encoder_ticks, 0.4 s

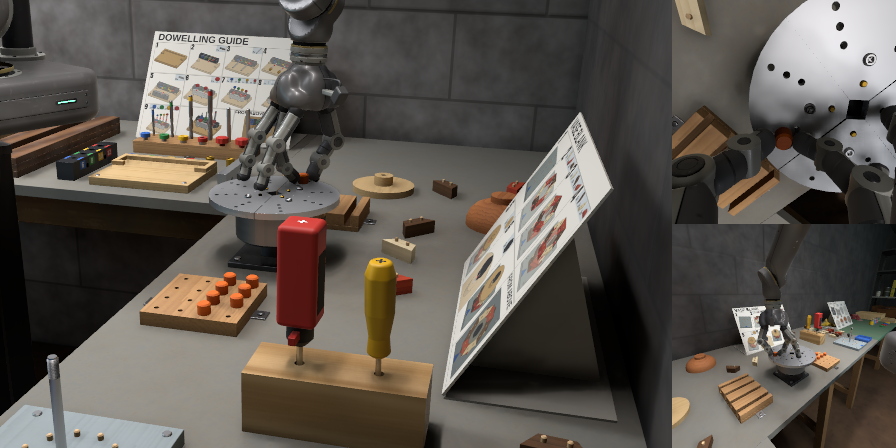R joints -76 41 -42 107 21 55 111, 438 351 136, -1 -3 -100, -34 -94 4, 14, tips 0 -20 176, 30 95 177, 0 18 179, -30 95 176. Torso joints 786. Camera 1241 -630 478, -57 76 -33, 80 61 3
1179,2518,1569,3271,2284,2676,3311,14,0,-20,176,30,95,177,0,18,179,-30,95,176,786

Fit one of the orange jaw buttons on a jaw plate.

1179,2518,1570,3270,2284,2676,3311,23,0,-25,176,30,94,177,0,21,178,-30,95,176,786
